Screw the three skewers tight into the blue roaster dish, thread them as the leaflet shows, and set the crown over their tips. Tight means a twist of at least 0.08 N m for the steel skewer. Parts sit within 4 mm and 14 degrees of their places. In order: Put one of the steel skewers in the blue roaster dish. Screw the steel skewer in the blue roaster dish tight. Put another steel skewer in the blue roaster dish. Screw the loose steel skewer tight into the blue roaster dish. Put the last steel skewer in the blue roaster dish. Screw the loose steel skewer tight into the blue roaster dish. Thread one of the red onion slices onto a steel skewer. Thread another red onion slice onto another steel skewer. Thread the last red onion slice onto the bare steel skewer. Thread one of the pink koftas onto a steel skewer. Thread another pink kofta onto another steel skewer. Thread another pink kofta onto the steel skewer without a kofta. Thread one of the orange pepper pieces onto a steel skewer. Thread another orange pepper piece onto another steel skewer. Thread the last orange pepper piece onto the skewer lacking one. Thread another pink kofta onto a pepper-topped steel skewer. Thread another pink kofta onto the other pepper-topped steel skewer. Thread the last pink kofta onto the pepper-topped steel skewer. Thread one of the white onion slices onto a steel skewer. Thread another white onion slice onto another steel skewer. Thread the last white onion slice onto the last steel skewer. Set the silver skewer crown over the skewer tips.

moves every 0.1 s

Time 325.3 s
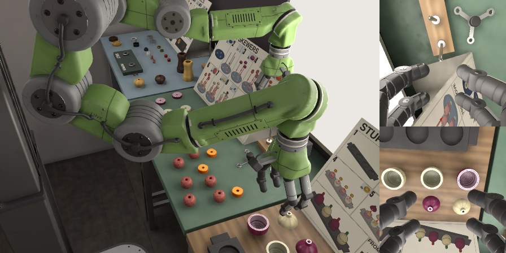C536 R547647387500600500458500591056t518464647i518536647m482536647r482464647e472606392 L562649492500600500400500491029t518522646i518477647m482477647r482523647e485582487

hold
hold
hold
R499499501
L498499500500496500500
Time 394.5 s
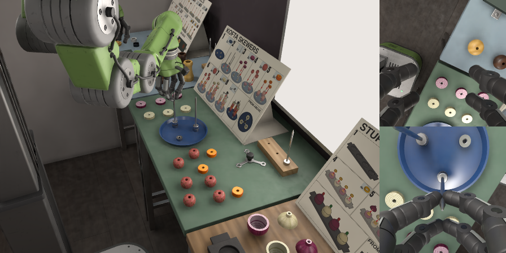C536 R480664521501600499424500435000t518492646i518508647m482505646r482495646e463602446 L424638577500600500569500572056t518536646i518464646m482465646r482536646e413597504

R508501503500556500500
R509501502501556500500
R509501501501556500500
R510501498500556500500
R510501497500556499500
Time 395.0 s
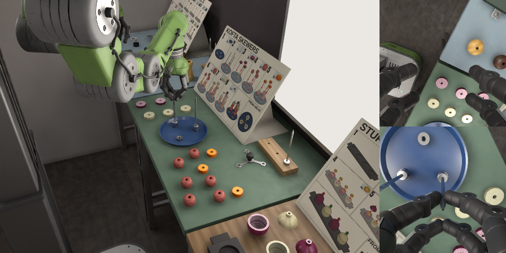C536 R484664522499600499404500529000t518493646i518508647m482505646r482495646e465603447 L424638577500600500569499572056t518536646i518464646m482465646r482536646e413597504

R509501495500556499500
R509501494500556499500
R507501492500556500500
R506501491500556500500
R504501490500556499500
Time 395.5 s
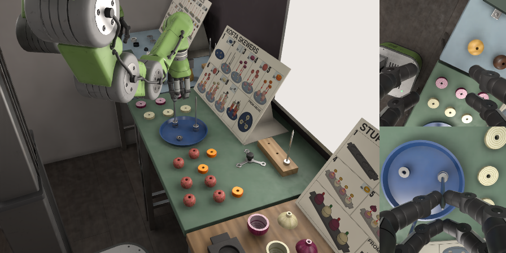C536 R487664519499600499474500597000t518493646i518508647m482505646r482495646e467606445 L424638577500600500569500572056t518536646i518464646m482465646r482536646e413597504

R503501489500556499500
R501501489500556499500
R499501490500555499500
R498501491500547500500
R498501493500537500500
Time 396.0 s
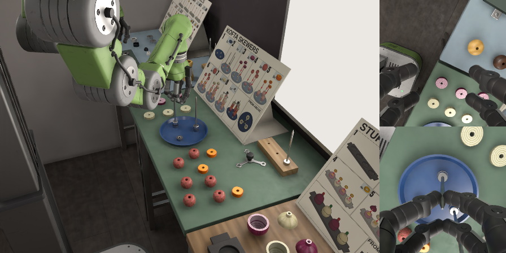C536 R486664515499600501561500579000t518492646i518508647m482505646r482495646e466611441 L424638578500600500569500572056t518536646i518464646m482465646r482536646e413597504

R499501495499522500500
hold
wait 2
R500499498500500500500
hold
hold
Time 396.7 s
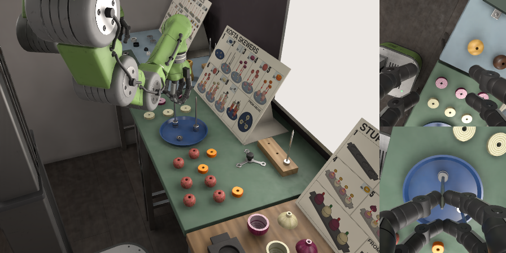C536 R486664515499600500571501571000t518492646i518508647m482505646r482495646e466611441 L424638578500600500569500572056t518536646i518464646m482465646r482536646e413597504

hold
R499499498
hold
R500499498m500479488r500521488
Rm500480488r500520488
Rt500511494i500483492m500486492r500514492
R501501498500498500500t500503498i500495498m500498498r500502498
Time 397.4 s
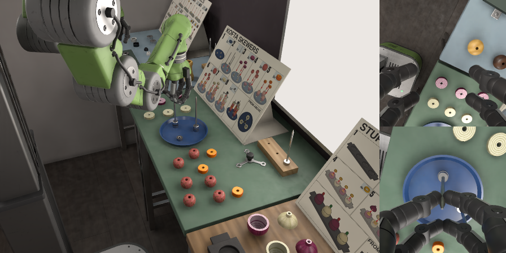C536 R486664515499600500571501571000t518492646i518508647m482505645r482495645e465611441 L424638578500600500569500572056t518536646i518464646m482465646r482536646e413597504

R502502498500493499500t500499500i500501500m500503500r500497500
R502501499500484499500t500499500m500504500r500496500
R503501501500474500500t500499500i500502500m500504500r500496500
R503500504500460500500t500498500i500502500m500504501r500496501
R502499506500449500500t500493500i500506500m500508501r500492501
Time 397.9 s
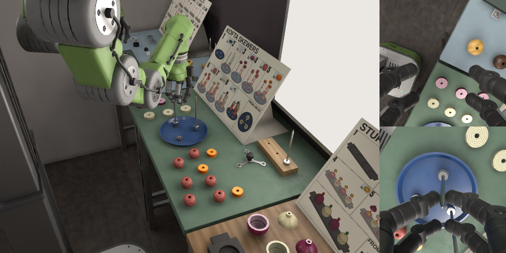C536 R487665516499600500539501592005t518490646i518511647m482510645r482490646e466610442 L424638577500600500569500572056t518536646i518464646m482465646r482536646e413597504

R500499507500444500500i500506500
R499499507500444500500t500496500
R497499507500444500500t500499500m500503500
R496499507500443500500
R495499505500444500500
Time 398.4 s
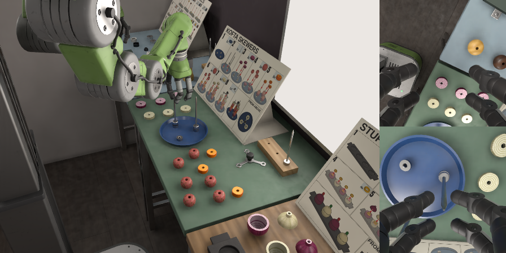C536 R487665520500600499450501587017t518484646i518517647m482517646r482483646e466606446 L424638578500600500569500572056t518536646i518464646m482465646r482536646e413597504

R493499504500444500500
R492499503500444500500m500499500
R491499501500444500500
R491499499501444500500
R491499497500443500500
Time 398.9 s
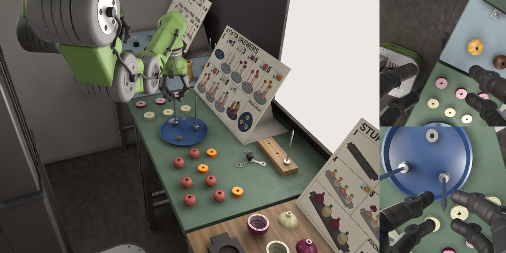C536 R483665522501600499400501493017t518484646i518517647m482516646r482483646e464604447 L424638578500600500569500572056t518536646i518464646m482465646r482536646e413597504

R491500496500443500500
R492499495500444500500
R493500493500444500500
R495499492500444500500
R496499490500443500500
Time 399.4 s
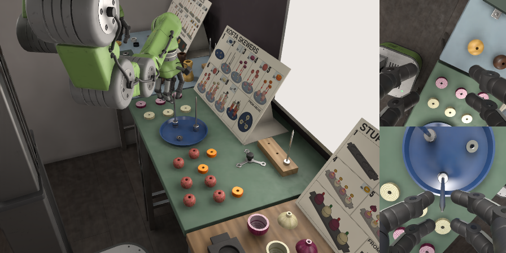C536 R479665520501600500455501411017t518484646i518517647m482516646r482483646e462604444 L424638578500600500569500572056t518536646i518464646m482465646r482536646e413597504

R498499490500443500500
R500500490500444500500
R501500490500444500500
R503500491500444500500
R504499492499444500500
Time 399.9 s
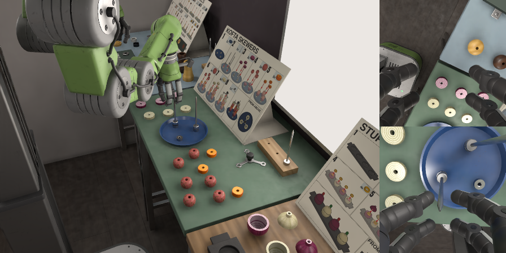C536 R480665515500600501553501415017t518484646i518517647m482516646r482483646e462604439 L424638577500600500569500572056t518536646i518464646m482465646r482536646e413597504

R506499493500443500500
R507500494500443500500
R508499496500443500500
R507499497500446500500
R506499498500454500500
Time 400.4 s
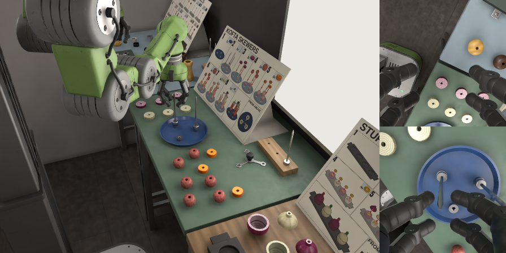C536 R483665513499600501600501501017t518484646i518517647m482516646r482483646e464600438 L424638577500600500569500572056t518536646i518464646m482465646r482536646e413597504

R505500499500465500500
R503499500500480500500e502490503 Le500501501
hold
R499499499
hold
